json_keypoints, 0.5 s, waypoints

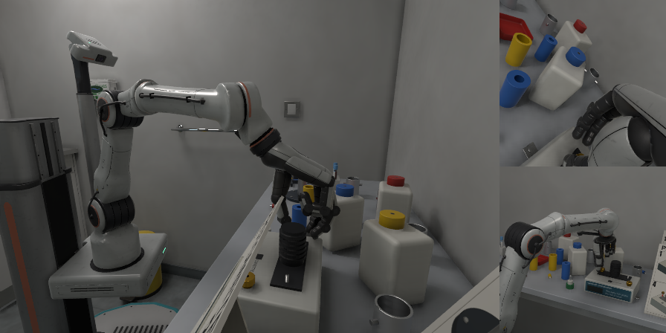R 622 -328 963, 2 -10 -100, 100 8 1, 27, tips 29 41 177, 33 89 178, 9 90 178, -14 57 94, -30 56 84. Base. Camera 488 -845 1224, 4 97 -23, 100 -4 0
{"arm": {"points": [619.6, -316.5, 1082.3, 598.2, -330.1, 962.7, 645.2, -326.2, 963.1], "thumb": [29.0, 41.2, 177.1], "index": [33.3, 89.2, 177.7], "middle": [8.9, 90.0, 177.7], "ring": [-13.7, 57.3, 94.0], "little": [-29.8, 55.6, 84.4]}, "base": [0.0, 0.0, 0.000]}

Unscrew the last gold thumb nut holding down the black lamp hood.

{"arm": {"points": [604.4, -328.9, 1082.0, 583.1, -343.0, 962.5, 629.3, -339.0, 962.8], "thumb": [18.6, 43.0, 176.3], "ring": [-13.8, 57.3, 94.2], "little": [-29.5, 55.6, 84.4]}, "base": [-0.2, 0.0, -0.001]}
